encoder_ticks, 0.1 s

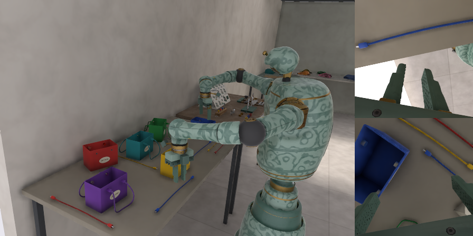R joints 111 52 -107 103 -115 104 -15, 476 -283 178, -7 -4 -100, -52 86 0, 110. L joints 98 61 -103 89 -121 100 -46, 496 408 108, -8 6 -99, -69 -73 1, 26. Torso joints 305. Base. Camera 335 1365 688, 18 -93 -31, -98 -21 6
3312,2643,833,3222,737,3236,1880,110,3169,2739,876,3057,668,3181,1525,26,305,0,0,2048

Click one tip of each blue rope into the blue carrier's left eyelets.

3274,2600,814,3215,724,3191,1789,110,3173,2721,841,2975,667,3131,1224,26,305,0,0,2048
